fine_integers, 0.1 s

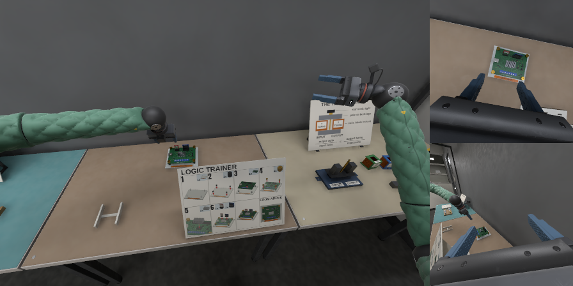R 793 -369 477, 46 89 -7, 87 -43 23, 110. L 757 257 216, 42 5 -91, 12 -99 0, 70. Base. Camera 147 2 766, 74 3 -67, 4 -100 0
79316,-36917,47680,-15429,-12062,-16605,11000,75739,25666,21649,-30396,-1792,-6766,6993,0,0,0

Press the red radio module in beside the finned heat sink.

done
